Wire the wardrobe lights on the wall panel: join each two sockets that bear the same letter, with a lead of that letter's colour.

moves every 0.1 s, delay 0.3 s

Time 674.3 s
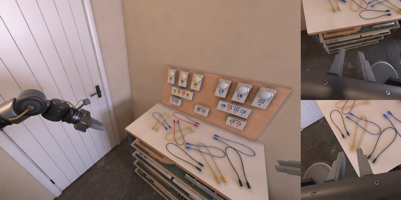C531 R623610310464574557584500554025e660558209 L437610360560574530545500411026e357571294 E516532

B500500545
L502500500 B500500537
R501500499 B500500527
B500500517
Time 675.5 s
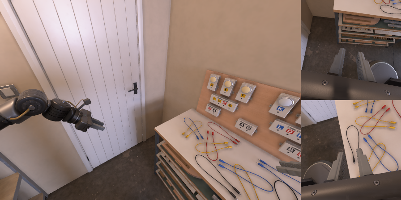C531 R624610309464574557584500554025e660558210 L438609361560574531545501411026e358572297 E516532

B566500501
B566500502
R500500501 B565500502
B562500501
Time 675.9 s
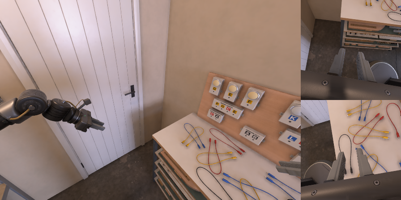C531 R624610309464574556584500554025e660558209 L438610360560574530545500411026e358572295 E516532

B556500501
B548500501
B539500501
B528500501
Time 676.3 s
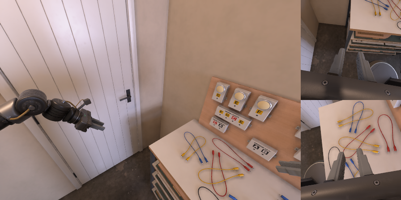C531 R623610309464574556584500554025e660558208 L438610360560574530545500411026e357572294 E516532

B517500500
B506500497
B500500486
B499500469
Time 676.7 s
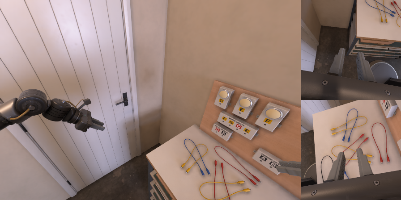C532 R623610309464575556584501554025e659558208 L438610360560575530545500411026e357572294 E516532

R501500497 L502499499500501500500 B499500451
R503501500 B500500439
R503502500 B500500435
B500500437
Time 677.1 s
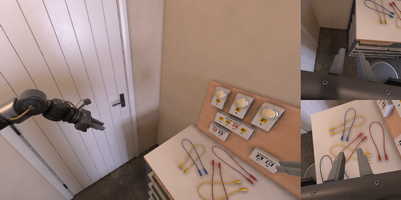C531 R624610309464575556584500554025e661558209 L438610360560574530545500411026e358572295 E516532

B500500443
B500500455
R499499500 B500500472
R499500502 B500500490
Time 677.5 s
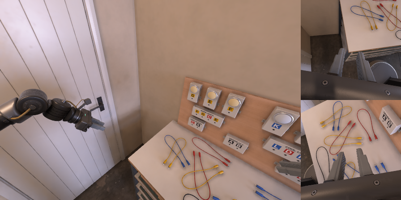C531 R623611308464574556584500554025e659558205 L438610360560575529544500410026e359572297 E516532

R498500503 L498501501
hold
L498500499
hold
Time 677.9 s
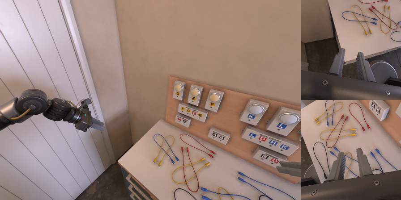C531 R624610309464574556584500554025e659558209 L438610360560575530544500410026e357573296 E516532

hold
hold
hold
hold
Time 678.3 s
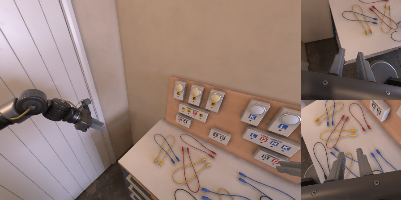C531 R623610309464574556584500554025e660558209 L438610360560574530544500410026e358572295 E516532

hold
hold
E496503
E476515
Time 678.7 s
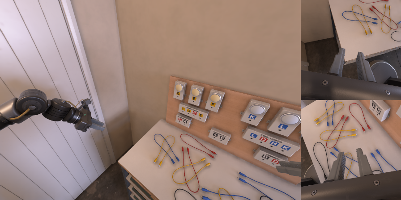C531 R623610309464574556584500554025e660558209 L438610360560574529544500410026e357572295 E516532

E445535
E416553
E403562
E411557
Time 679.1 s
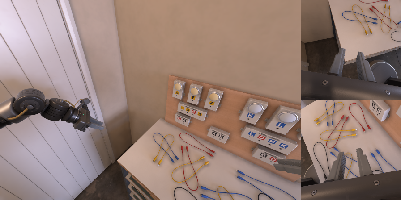C532 R621610312463574555583500556025e660557213 L435610359559574531546500411026e356572292 E514533

E440539
hold
hold
hold
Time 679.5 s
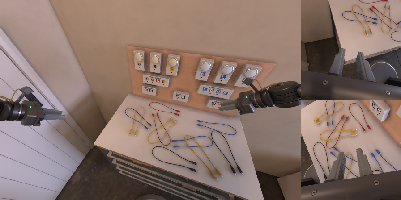C546 R584605352445574538558500582025e655553273 L393605329544574550575500434026e343567238 E493546

hold
hold
hold
R501510503499498499500
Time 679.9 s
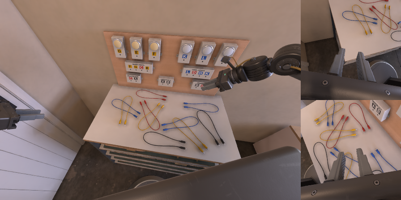C550 R570604361442574532549500587025e650551290 L383604318539574554582500442026e343566222 E487550

R502522508498496497500
R503539514497494494500
R505551520496492492500
R506559522496491491500
R506561523497490492500
